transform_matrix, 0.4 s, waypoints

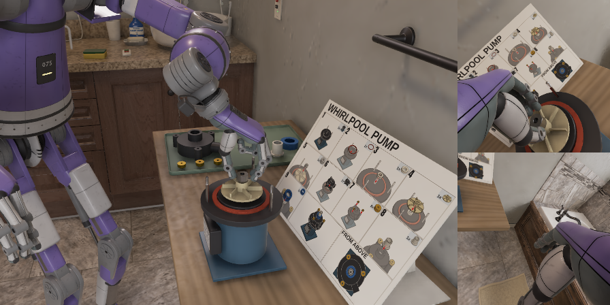R 392 -344 222, 0 0 -100, 100 0 0, 96, tips 15 -12 123, 21 106 124, 4 106 125, -13 107 122. L 579 27 200, 0 -1 -100, -85 -53 1, 26, tips 15 -26 124, 24 -67 125, 6 -67 125, -10 -41 63. Base. Camera 921 -576 596, -47 76 -45, 85 53 1
right matrix: 0.000 1.000 0.000 0.392 1.000 0.000 -0.002 -0.344 -0.002 0.000 -1.000 0.222; gripper: 0.096; thumb: 0.015 -0.012 0.123; index: 0.021 0.106 0.124; middle: 0.004 0.106 0.125; ring: -0.013 0.107 0.122
left matrix: 0.531 -0.847 0.000 0.579 -0.847 -0.531 -0.013 0.027 0.011 0.006 -1.000 0.200; gripper: 0.026; thumb: 0.015 -0.026 0.124; index: 0.024 -0.067 0.125; middle: 0.006 -0.067 0.125; ring: -0.010 -0.041 0.063
base: 0.000 0.000 0.000

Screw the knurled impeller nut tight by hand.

right matrix: 0.000 1.000 0.000 0.391 1.000 0.000 0.000 -0.344 0.000 0.000 -1.000 0.222
left matrix: 0.971 -0.239 -0.003 0.578 -0.239 -0.971 0.000 0.027 -0.003 0.001 -1.000 0.199; gripper: 0.019; thumb: 0.015 -0.030 0.124; index: 0.024 -0.063 0.125; middle: 0.006 -0.063 0.126; ring: -0.010 -0.041 0.065
